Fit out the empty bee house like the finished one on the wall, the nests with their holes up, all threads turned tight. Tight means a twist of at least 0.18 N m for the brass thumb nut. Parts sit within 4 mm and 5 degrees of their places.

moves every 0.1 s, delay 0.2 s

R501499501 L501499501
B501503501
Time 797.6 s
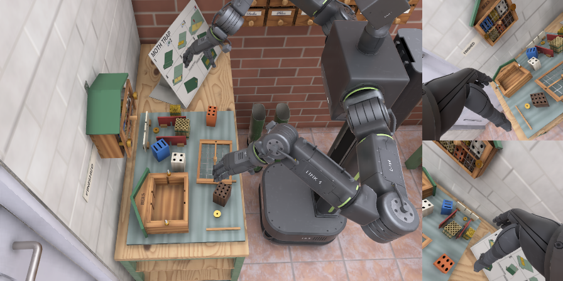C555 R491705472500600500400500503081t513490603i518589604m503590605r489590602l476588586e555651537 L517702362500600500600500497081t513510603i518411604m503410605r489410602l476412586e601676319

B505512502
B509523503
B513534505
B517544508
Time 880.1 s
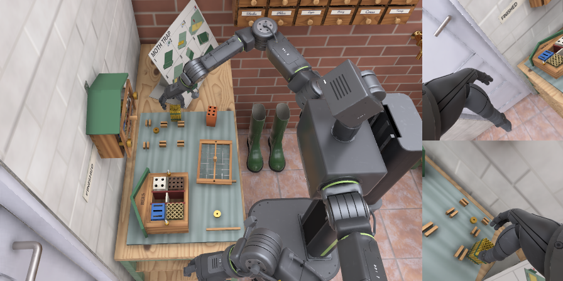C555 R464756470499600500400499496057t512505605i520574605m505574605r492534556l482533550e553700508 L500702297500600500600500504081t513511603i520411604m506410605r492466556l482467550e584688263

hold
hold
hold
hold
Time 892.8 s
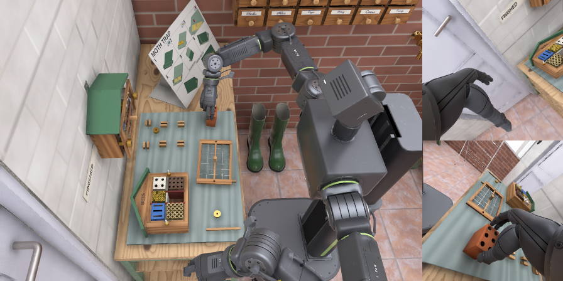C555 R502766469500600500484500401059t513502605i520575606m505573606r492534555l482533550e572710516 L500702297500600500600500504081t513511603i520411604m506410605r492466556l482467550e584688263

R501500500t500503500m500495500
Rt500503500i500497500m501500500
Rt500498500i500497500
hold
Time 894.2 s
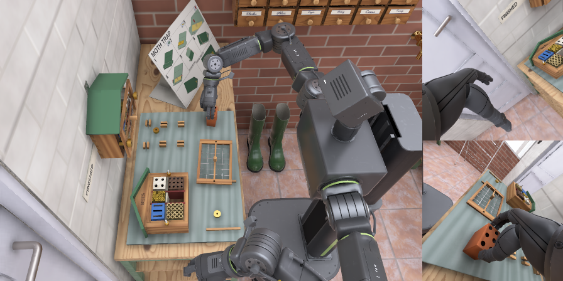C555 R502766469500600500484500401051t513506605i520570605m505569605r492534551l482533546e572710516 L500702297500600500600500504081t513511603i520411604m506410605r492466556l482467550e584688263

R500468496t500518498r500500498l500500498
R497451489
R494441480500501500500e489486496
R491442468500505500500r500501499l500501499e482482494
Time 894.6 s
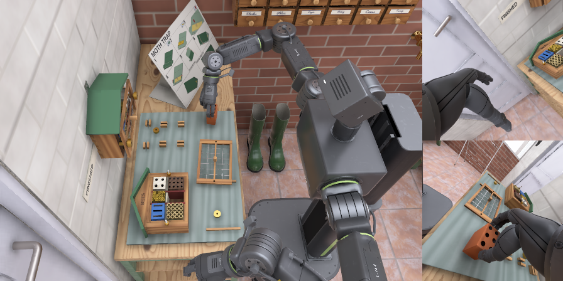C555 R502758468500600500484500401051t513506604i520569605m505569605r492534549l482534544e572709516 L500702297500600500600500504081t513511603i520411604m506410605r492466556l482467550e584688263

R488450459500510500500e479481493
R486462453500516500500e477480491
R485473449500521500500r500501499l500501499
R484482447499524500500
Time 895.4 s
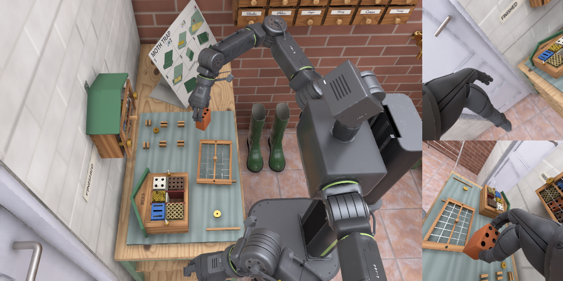C555 R492736438501600501449501414051t512506604i520569605m506569605r492535547l482535542e556697509 L500702297500600500600500504081t513511603i520411604m506410605r492466556l482467550e584688263

R484500443499526501500e460472465
R484500443499526501500e459471459
R483499443499525501500e459471452
R483499444499525501500
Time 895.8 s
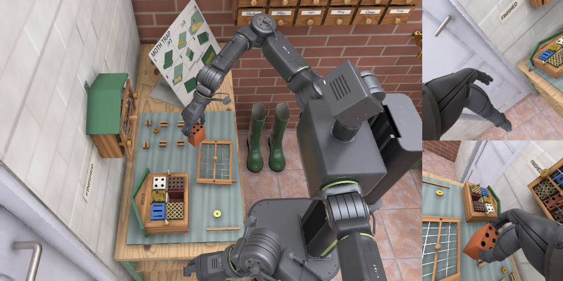C555 R486736420501600501426501432051t512506604i520569605m506569605r491536547l482535542e543688499 L500702297500600500600500504081t513511603i520411604m506410605r492466556l482467550e584688263

R482499444500526501500
R483500444500526501500
R483500443500526501500e467484432
R483500443499526501500e472487429
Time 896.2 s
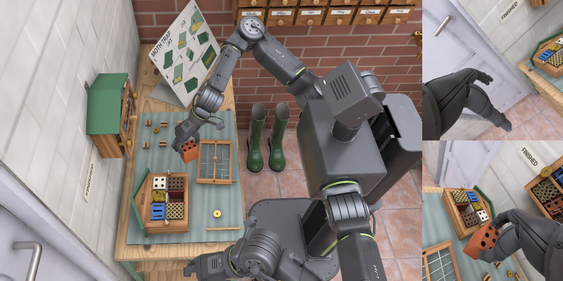C555 R480736401501600501410501456051t512506604i520569605m506569605r491536547l482535542e530680481 L500702297500600500600500504081t513511603i520411604m506410605r492466556l482467550e584688263

R483502444499525501500e476492427
R483508447500524501500e480500428
R485517451500521501500e483508432
R489526463500514501500
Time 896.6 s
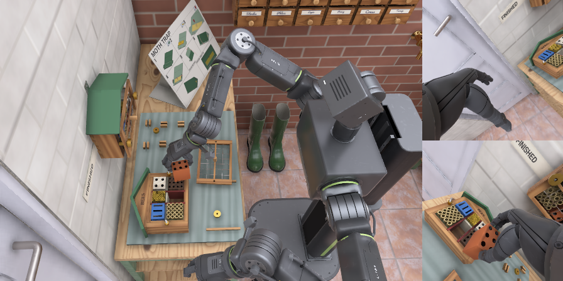C555 R474737383501600500401501484051t512506604i520569605m506569605r491536547l482535542e522676457 L500702297500600500600500504081t513511603i520411604m506410605r492466556l482467550e584688263

R493530476
R497523489
R499513496499501501500t502518498i498491499
R501504500
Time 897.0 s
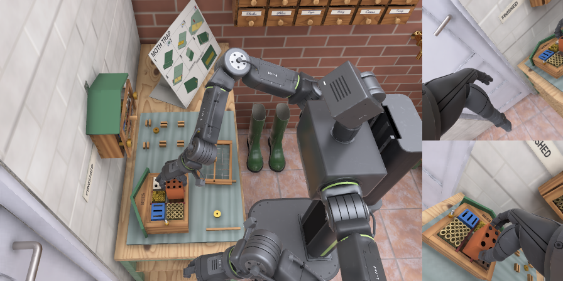C555 R470746373501600500400501496051t512506604i520569605m506569605r491536547l482535542e518681444 L500702297500600500600500504081t513511603i520411604m506410605r492466556l482467550e584688263

hold
hold
hold
hold
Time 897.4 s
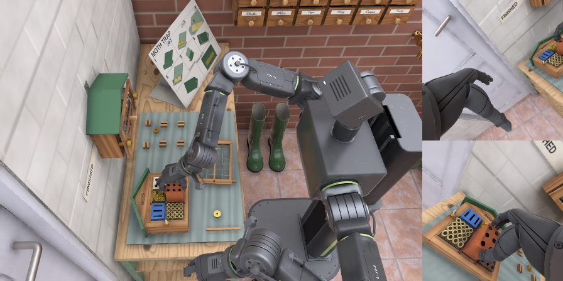C555 R470747372500600500400500496051t513506604i519569605m505569605r491536547l482535542e517682443 L500702297500600500600500504081t513511603i520411604m506410605r492466556l482467550e584688263

hold
R501499502t500518498
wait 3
R501499502501499500500
R500499502502498500500
R500500502
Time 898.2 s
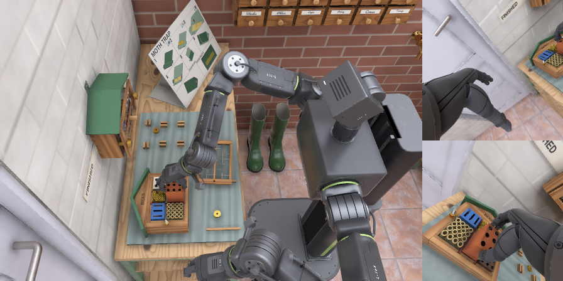C555 R470747373500600500400500496051t513506604i519569605m505569605r491536547l482535542e517682443 L500702297500600500600500504081t513511603i520411604m506410605r492466556l482467550e584688263

R501502502
R501506502t499518499i500492500
R501509501
R501507501
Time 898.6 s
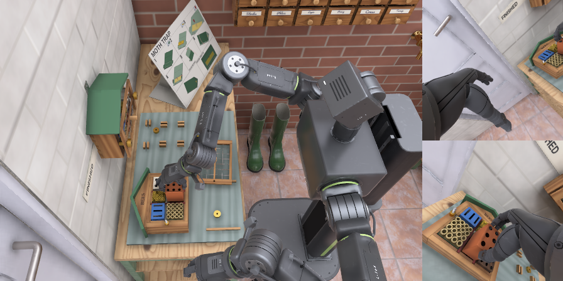C555 R470748373500600502400500495051t513506604i519569605m505569605r491536547l482535542e517682443 L500702297500600500600500504081t513511603i520411604m506410605r492466556l482467550e584688263

hold
hold
hold
R502510501500501501500
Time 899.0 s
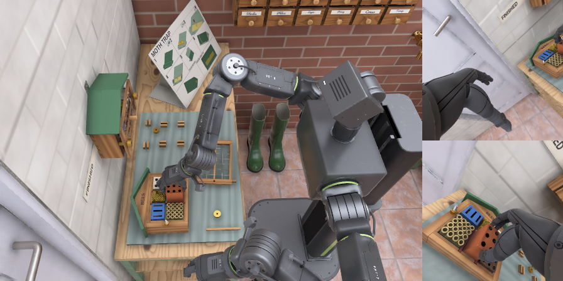C555 R470750373500600502400500495051t512506604i520569606m505569605r491536547l482535542e517683443 L500702297500600500600500504081t513511603i520411604m506410605r492466556l482467550e584688263

R501521500501502501500
R501526500501502501500e496512490
R501525500t501514499i500494499m500493499e496512491
R501516501t500505500i500498500m500498500e498507494
R502509501t500499500i500501500m500501500
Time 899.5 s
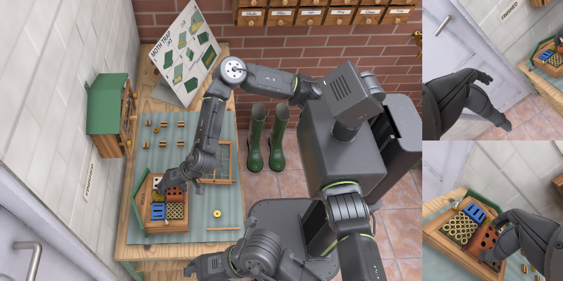C555 R470757373499600503400499496051t512505604i520569606m505569605r491536547l482535542e515687441 L500702297500600500600500504081t513511603i520411604m506410605r492466556l482467550e584688263

Rt500499500i500501500m500501500
Rt500498500i500502500m500502500
Rt500498500i500503500m500503500
Rt500499500i500505500m500505500r500500501l500499501
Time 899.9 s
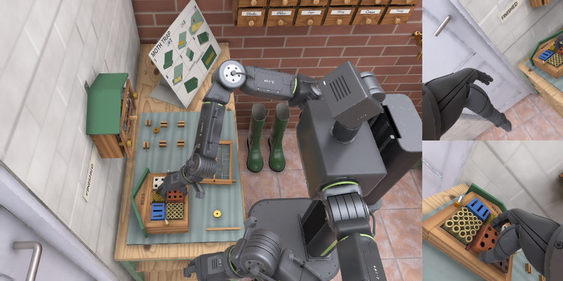C555 R470760373499600503400499497054t512504604i520571606m505571605r491536547l482535542e515688440 L500702297500600500600500504081t513511603i520411604m506410605r492466556l482467550e584688263

hold
Ri500505500r500500501
R504496506r500500501l500500501
R510490515i500505500r500500501
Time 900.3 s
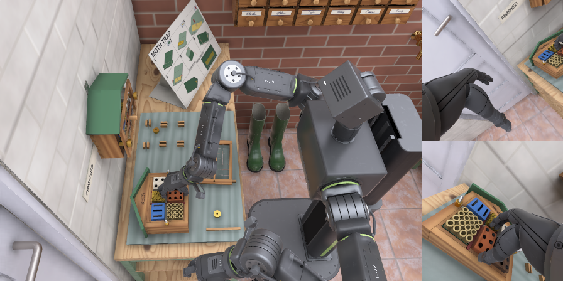C555 R470760373499600503400499497058t512503604i520572606m505575605r491536548l481535543e515688440 L500702297500600500600500504081t513511603i520411604m506410605r492466556l482467550e584688263

R519486527500495500500t501501500i500502499m500499500r500498507l501498507
R529486539499485500500t501507501i500496500m500497500l501498506
R536489546498474500500t501502500i500499500m500498500r500499505e516487567
R539493550498466500500t500504500i500496500m500495500e523491577
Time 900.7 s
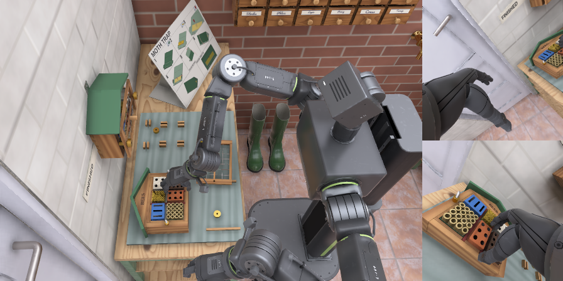C555 R475757379499600502400499491058t512504605i520575605m505575605r491534554l482533549e517684449 L500702297500600500600500504081t513511603i520411604m506410605r492466556l482467550e584688263

R540497551498462499500i500491500m500495500e529497579
R540499551498461499500t500503500i500491500m500495500e535502577
R540502551498460499500t500508500i500490500m500495500e540512576
R540505550497460499500t500510500i500495500m500495500e544525574
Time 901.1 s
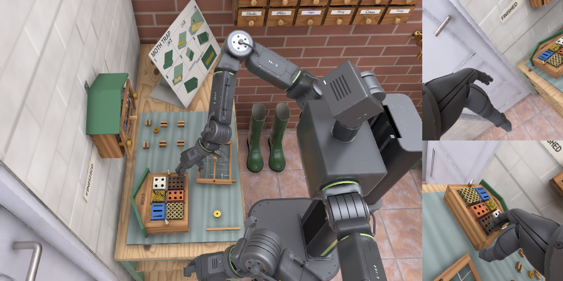C555 R486755394498600500409498458049t513508605i520568606m505570605r491534555l482533550e523682468 L500702297500600500600500504081t513511603i520411604m506410605r492466556l482467550e584688263

R539511549497464499500t500509500i500495500m500495500e545535567
R537520547497470500500t500504500i500497500m500495500e545542558
R531527539498479500500t500500499i500499500m500497500e538540544
R523532528t500505499i500496499m500497499e526538528
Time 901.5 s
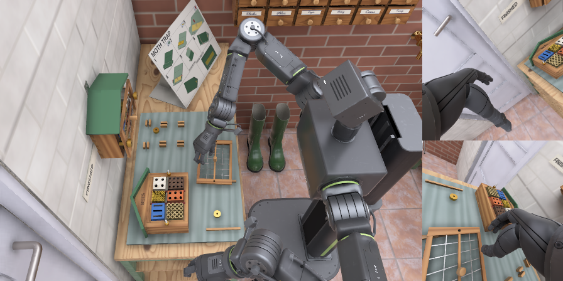C555 R500758411500600496438497422031t513518605i520560606m505563605r491534555l482533550e540692498 L500702297500600500600500504081t513511603i520411604m506410605r492466556l482467550e584688263

R514528516t500502500i500499500m500498500e513527514
R507518508t500504499i500497499m500497499e506516507
Rt501510498i500495499m500494499r500500498l500501498
Rt500499500i500501500m500500501r500500501l501500500
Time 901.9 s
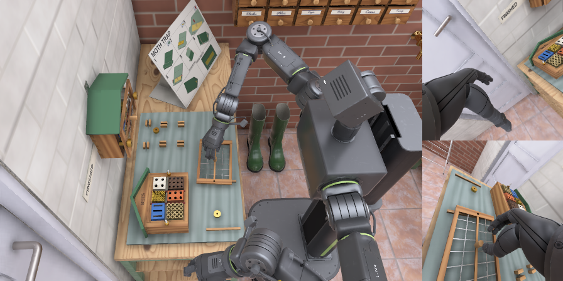C555 R505767418500600495446496416026t513520604i520558605m505560605r491534555l482533550e547701505 L500702297500600500600500504081t513511603i520411604m506410605r492466556l482467550e584688263

Rm500502501r500500501l500500501
hold
Rm500501500
hold
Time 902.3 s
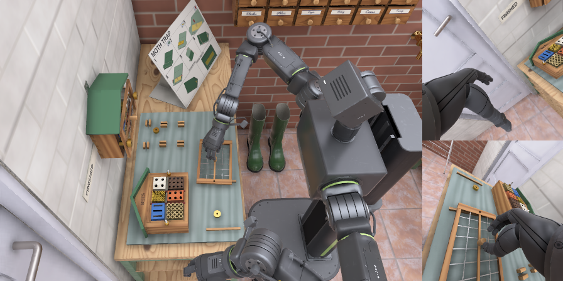C555 R506768419500600496446496416026t513520604i520558605m505559605r491534555l482533550e547702505 L500702297500600500600500504081t513511603i520411604m506410605r492466556l482467550e584688263

R500499499
hold
hold
hold
R501500500
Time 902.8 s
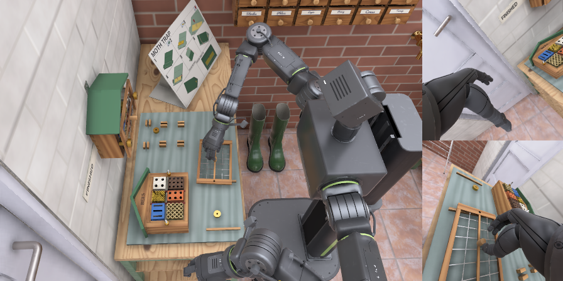C555 R505768419500600496446496416027t513520604i520559605m505559605r491534555l482533550e547702505 L500702297500600500600500504081t513511603i520411604m506410605r492466556l482467550e584688263

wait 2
R501508500
R501516500t500502500i500498500m500497500
R502521501t500504500i500496500m500495500
R502521501500499500500i500496500m500495500
R501515501t500504500i500496500m500494499
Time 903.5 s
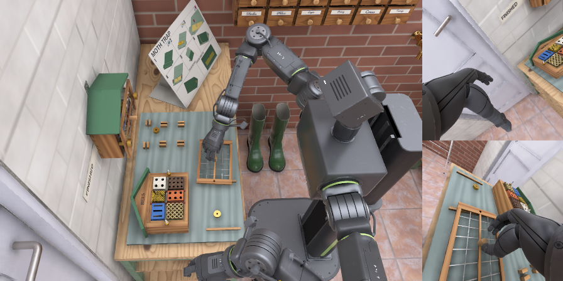C555 R505770418500600496446496416026t513520604i520558605m505559605r491534555l482533550e546703505 L500702297500600500600500504081t513511603i520411604m506410605r492466556l482467550e584688263

Ri500496500m500494499
Rt500503500i500496500m500495500
R501500500t500503500i500496500m500496500
Rt500503500i500496500m500496500
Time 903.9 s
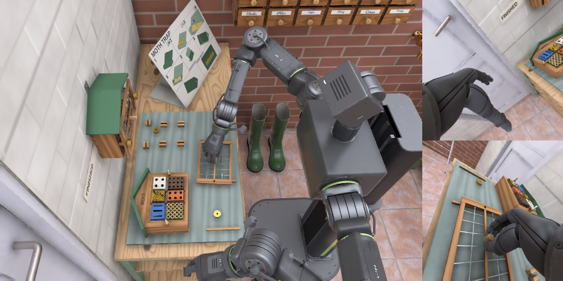C555 R505776419501600496447497416014t513525604i520552605m505550605r491534555l482533550e545706504 L500702297500600500600500504081t513511603i520411604m506410605r492466556l482467550e584688263

Rt500499500i500495500m500499500
Ri500495500
Rm500501500
Rt500506499i500499499m500497499l501500499
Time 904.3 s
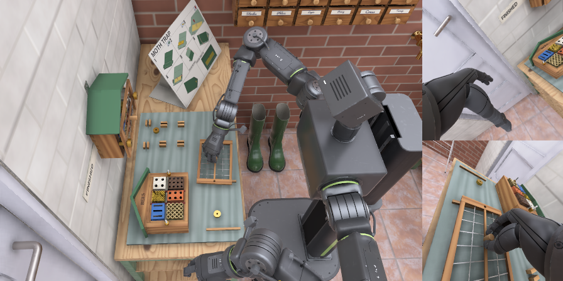C555 R505776418500600496447497416010t513525604i520548606m505548605r491534555l482533550e545706504 L500702297500600500600500504081t513511603i520411604m506410605r492466556l482467550e584688263

Rt501510498i499499499m500496499r500500497l501500498
Rt501506499i500501499m500498499
Rt501506499i499498499m499497499l500500498
Ri499497499m499496498r500500498l500500498
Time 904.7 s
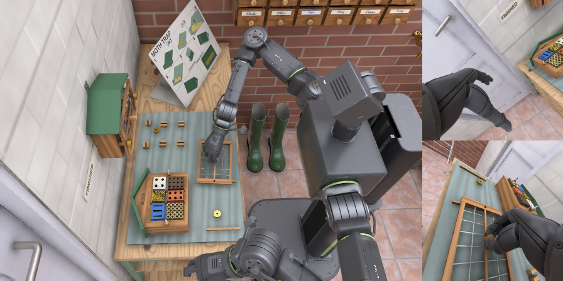C555 R505776418500600496447497416008t513527604i520547605m506548605r491534553l482533549e545706504 L500702297500600500600500504081t513511603i520411604m506410605r492466556l482467550e584688263

Rt500506498r500500498
Rr500500498l501501498
Rt501507498r500501498
R501498500l500501498
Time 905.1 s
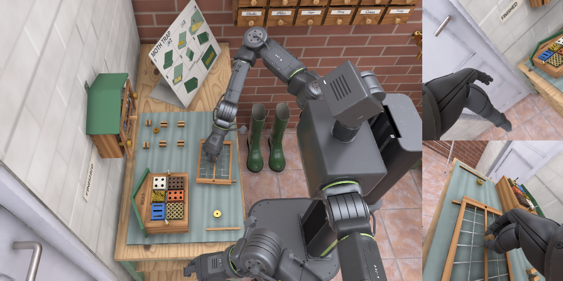C555 R505776418500600496447497416008t513527604i520547605m505548605r492534551l482533547e545706504 L500702297500600500600500504081t513511603i520411604m506410605r492466556l482467550e584688263

R500486500r500501498
R499470498i500496499
R495454493t500507498m500496498
R490444487r500501499l500501499e495472492
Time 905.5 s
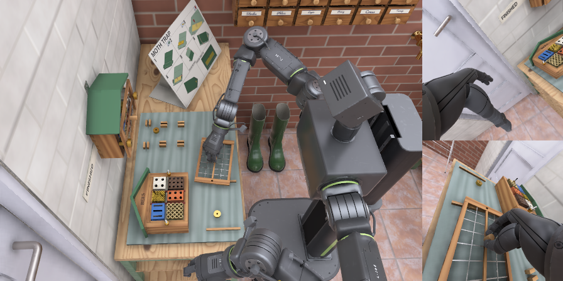C555 R505772418500600496446497416007t513528604i520547605m505548605r492535549l482534544e546704504 L500702297500600500600500504081t513511603i520411604m506410605r492466556l482467550e584688263

R482443478t500508498m500495498e484467481
R474448469501499500500t500509497r500501499e474468472
R467458460l500500499e466473463
R462469454501498501500r500500499e461479454
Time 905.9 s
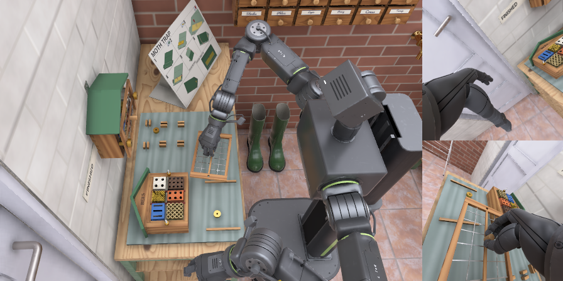C555 R501757414500600496447497416007t513528604i520547605m505547605r492536548l482535544e544697502 L500702297500600500600500504081t513511603i520411604m506410605r492466556l482467550e584688263

R458481450501497501500i498496498e459486448
R456489448501497501500
R456495447501497501500
R456498447501497501500
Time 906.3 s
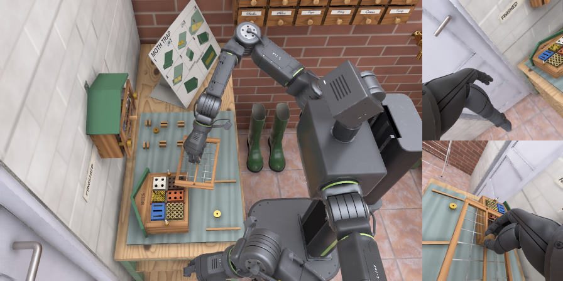C555 R486747397501600498449499414007t513528604i520547605m505548605r492536547l481535543e529689484 L500702297500600500600500504081t513511603i520411604m506410605r492466556l482467550e584688263

R456502448
R457505450501498501500
R465510459e480516447
R474514470t499508498e487515460
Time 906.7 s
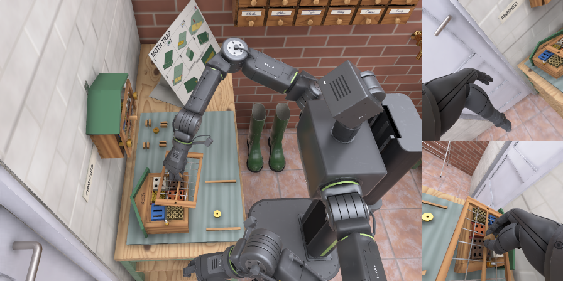C555 R471747379501600500452501412007t513528604i519547605m505548605r492536547l481535543e518692464 L500702297500600500600500504081t513511603i520411604m506410605r492466556l482467550e584688263

R485512484e493511477
R493508494e497506489
hold
hold
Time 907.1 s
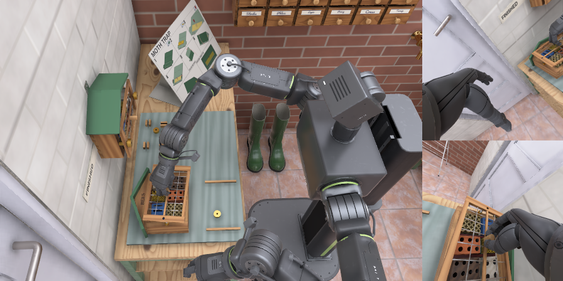C555 R464750371501600500453501412007t513528604i519547605m505548605r492536547l481535543e515695455 L500702297500600500600500504081t513511603i520411604m506410605r492466556l482467550e584688263

R501500501500500501500
hold
R501499501500499501500
R501499501499498501500
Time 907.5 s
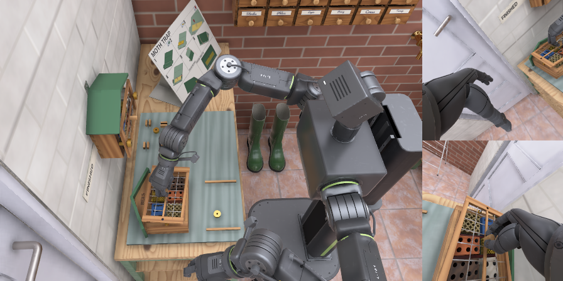C555 R464751371500600500452500412007t513528604i519547605m505548605r492536547l481535543e514695454 L500702297500600500600500504081t513511603i520411604m506410605r492466556l482467550e584688263

R501499501499496501500
R501500501499496501500
R501500502500495501500
R501499501500495501500
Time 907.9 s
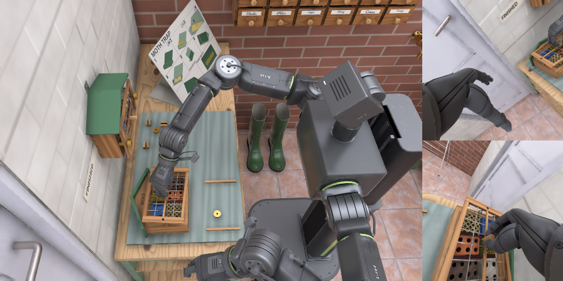C555 R464751371499600499455499410007t513528604i519547605m505548605r492536547l481535543e514696454 L500702297500600500600500504081t513511603i520411604m506410605r492466556l482467550e584688263

R501499501499495501500
R502499501499496501500
R502500501499497501500
R501501501
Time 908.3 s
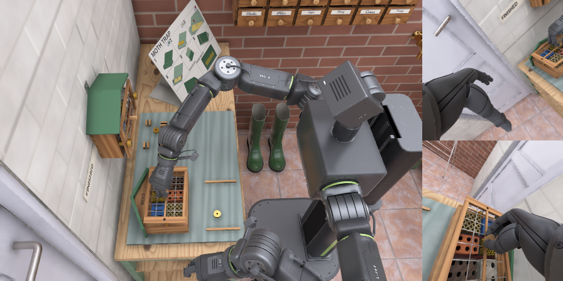C555 R464751371498600499460498408007t513528604i519547605m505548605r492536547l481535543e514698455 L500702297500600500600500504081t513511603i520411604m506410605r492466556l482467550e584688263

R501503501
R501506501
R501507501
hold
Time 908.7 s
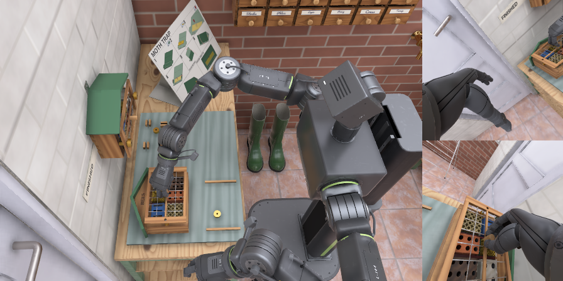C555 R464752371497600498462498408007t513528604i519547605m505548605r492536547l481535543e514699455 L500702297500600500600500504081t513511603i520411604m506410605r492466556l482467550e584688263

hold
hold
Ri500497499m500494497
hold
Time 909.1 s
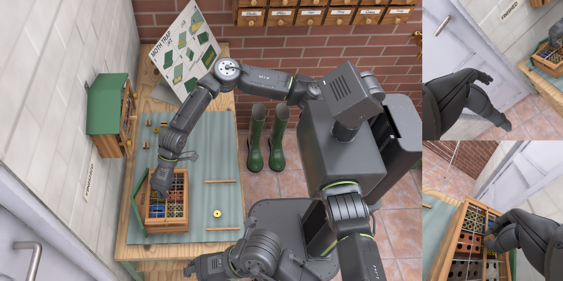C555 R464754371497600498462498408007t513528604i519547605m505548605r492536547l481535543e514700455 L500702297500600500600500504081t513511603i520411604m506410605r492466556l482467550e584688263

hold
hold
R502499502
hold
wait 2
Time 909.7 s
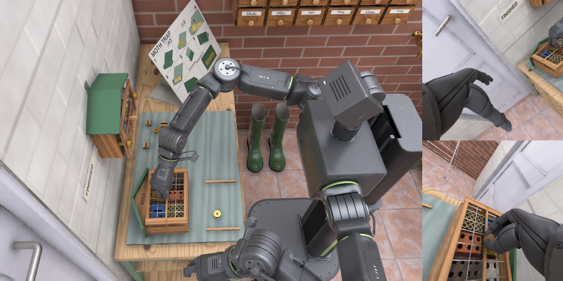C555 R464754371497600498462498408007t513528604i520547605m505547605r492536547l481535543e514700455 L500702297500600500600500504081t513511603i520411604m506410605r492466556l482467550e584688263

R501503501500500499500
R501507501500501499500t499506498m500495498
R501508501t500502500i500499500m500498500
R501506501t500499500i500501500m500501500
Rt500499500i500502500m500501500
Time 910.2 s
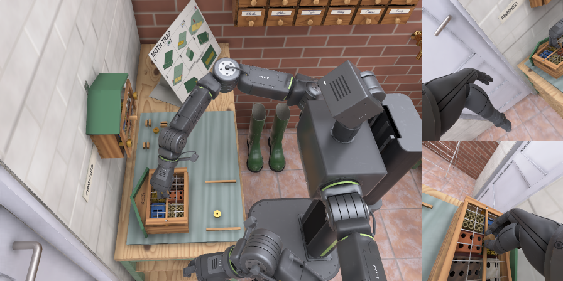C555 R464755371498600499461498408007t513527604i520547605m505548605r492536547l481535543e514701455 L500702297500600500600500504081t513511603i520411604m506410605r492466556l482467550e584688263

Rt500498500i500502500m500502500
Rt500498500i500503500m500503500
Rt500496500i500506500m500507500r500499501l500500501
Rt500497500i500506500r500499504
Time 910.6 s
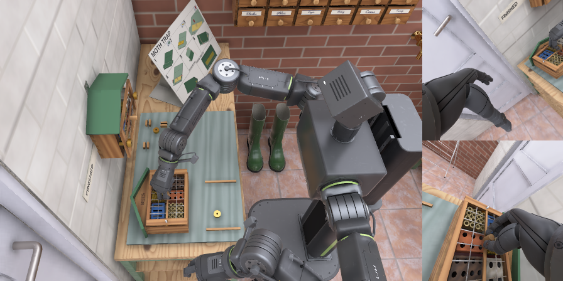C555 R464756371498600499461498408012t513525605i520549605m505550606r492536547l481535543e514701455 L500702297500600500600500504081t513511603i520411604m506410605r492466556l482467550e584688263

Rt500499500r500499503l501498504
R501497501i500502500r500499506l500499503 L501501503t500497501i500503501m500503500
R501485502l501499504 L502510511500503500500t500496501i500505501m500502500
R503471505l500499503 L503522522500507500500t500487503i500509502m500506501r500500498l500499498e495512497
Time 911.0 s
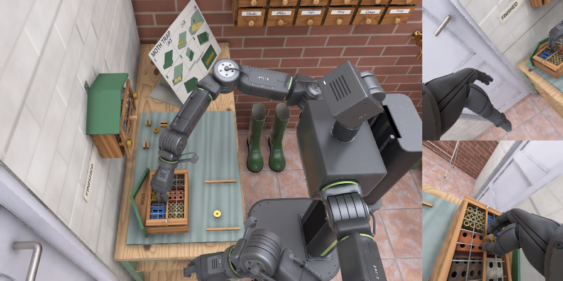C555 R464756371498600499461498408021t513522605i520555605m505556606r492535551l482534545e514701455 L500702297500600500600500504081t513511603i520411604m506411605r492466556l482467550e584688263

R508461516r500500502l501499502 L505534534500512501500t500497500i500503500m500504500r500501500l500499500e493519496
R515458530l500500501 L506543543500515501500t500492501i500503500m500504500r500500499
R521462546500503500500l500500501e519476546 L506548548501516501500t500481501i500508501m500509500r500499498l500500499
R526469556500506499500l500500501e525476553 L506551550501517501500t500499500i500503500m500503500r500500501l500501500
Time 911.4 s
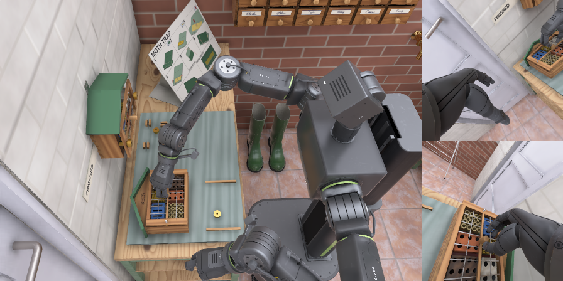C555 R465749373498600499461498408021t513523605i520556605m505556606r492534555l482533549e515698457 L501708302500600500600500498072t513502605i520419606m505416606r492466555l482467549e583691262

R529477562500508499500 L507552551501517501500t500503499i500502500m500504500
R530483564500509499500 L507552551501517501500t500507498i500500499m500505500r500500502
R530488565501509499500 L507552551501517500500t500501499i500502500m500505500
R530490565501509498500 L506553551501517500500t500498500i500503500m500505500e470499507
